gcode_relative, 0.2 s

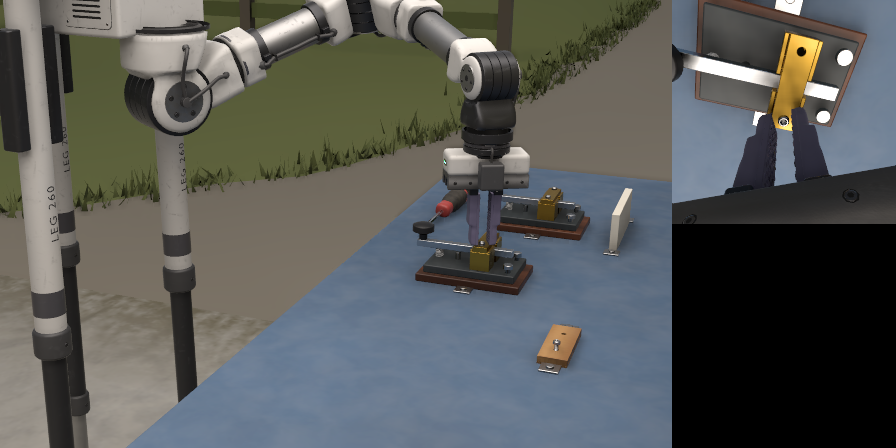R 715 85 925, 0 1 -100, 84 54 0, 14. Base. Camera 1183 -1183 1375, -46 83 -31, 87 49 0

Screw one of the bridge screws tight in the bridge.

G91 G1 X0.0 Y0.0 Z0.0 A0.0 B0.0 C0.2 S0.3
